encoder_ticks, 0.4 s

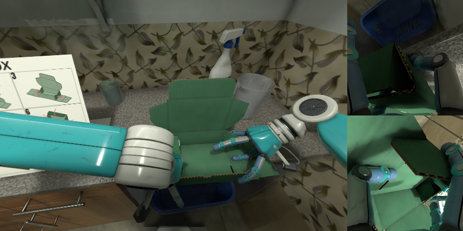R joints 5 10 -4 87 56 -93 -87, 345 -167 26, -10 70 -71, -3 71 70, 83, tips 0 -24 118, 69 0 122, 0 73 123, -76 0 121. L joints 41 17 -86 100 22 -79 28, 306 15 19, 31 -10 -95, -34 92 -20, 23, tips 0 17 120, 84 0 117, 0 -20 119, -95 0 109. Torso joints 646. Base. Head 0 45. Camera 156 1 383, 71 0 -71, 0 -100 0
2105,2167,2000,3040,2681,991,1059,83,0,-24,118,69,0,122,0,73,123,-76,0,121,2520,2238,1068,3186,2303,1147,2372,23,0,17,120,84,0,117,0,-20,119,-95,0,109,646,0,0,2048,2049,2559

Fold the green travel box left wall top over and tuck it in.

2108,2167,2000,3019,2684,996,1043,87,0,-27,125,61,0,124,0,73,123,-72,0,123,2522,2250,1062,3201,2299,1169,2354,7,0,1,110,82,0,119,0,0,111,-90,0,114,645,0,0,2048,2048,2559
